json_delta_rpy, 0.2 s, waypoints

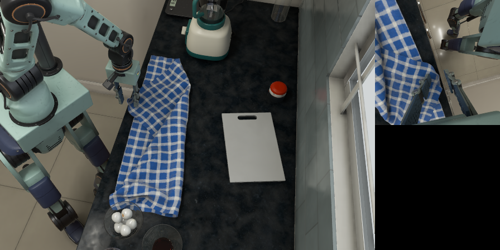R 161 268 34, -1 0 -100, -86 -51 1, 42. Camera 818 -171 1029, -36 42 -83, 73 68 3

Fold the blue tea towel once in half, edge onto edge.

{"arm": {"rotation": {"roll": 0.0, "pitch": 0.0, "yaw": -0.1}, "grip": 0.02}}
